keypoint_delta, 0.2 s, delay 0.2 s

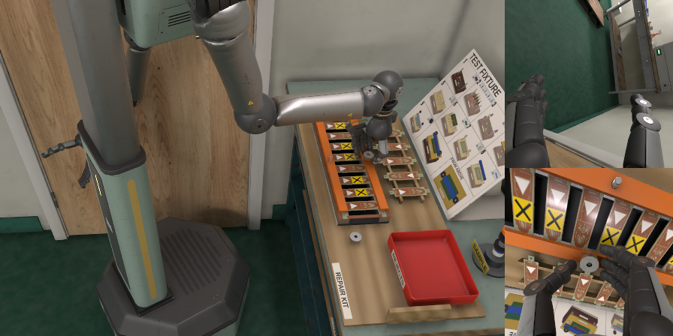R 358 992 1042, 0 100 -1, -44 0 90, 37, tips 0 -28 145, 23 25 146, 0 27 147, -23 24 146. L -564 1190 1151, -64 47 -60, -63 -77 7, 126, tips 0 76 145, 23 -74 147, 0 -74 147, -23 -74 147. Base. Camera 1845, 2 71 70, 100 -3 0

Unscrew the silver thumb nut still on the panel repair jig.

R500500500453501504549501496t500501500i500500500m500499500r500501500 L500500500 B500500500
